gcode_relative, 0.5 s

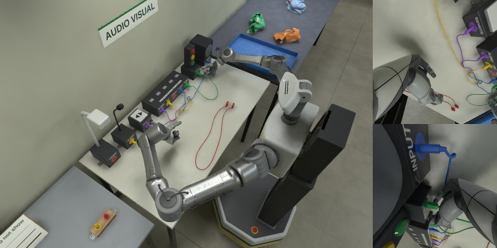R 722 -369 50, 57 82 -3, -2 -2 -100, 22, tips 14 24 134, 16 77 135, 7 47 77, -11 44 71. L 532 171 139, -4 -96 -28, -4 -27 96, 34, tips 13 -15 134, 16 -84 135, 7 -47 80, -11 -44 71. Base. Camera 51 802 1206, 34 -51 -79, -83 -56 0

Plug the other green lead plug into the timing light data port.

T1 G91 G1 X-42.4 Y-26.2 Z23.1 A0.0 B0.0 C0.0 S23.5
T1 M100 (middle) 0.0 -0.3 2.5
T2 G91 G1 X-30.7 Y-109.6 Z-19.1 A18.5 B-6.6 C-18.8 S11.3
T2 M100 (thumb) 2.3 -13.2 1.0
T2 M100 (index) 0.1 11.8 0.2
